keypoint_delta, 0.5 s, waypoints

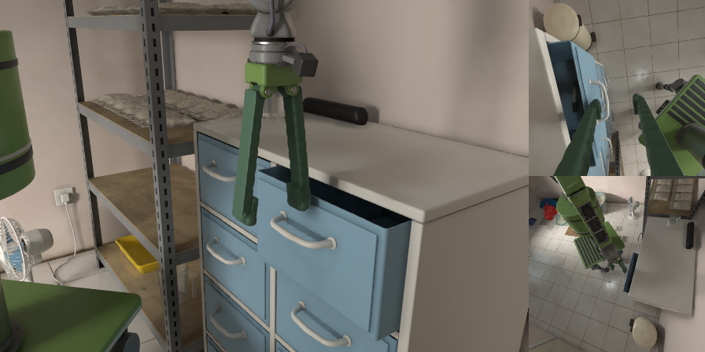R 13 272 668, 0 100 0, -82 0 -57, 80. Camera 1130, 0 32 95, 100 0 0

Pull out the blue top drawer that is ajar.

R498564499500499500500500500
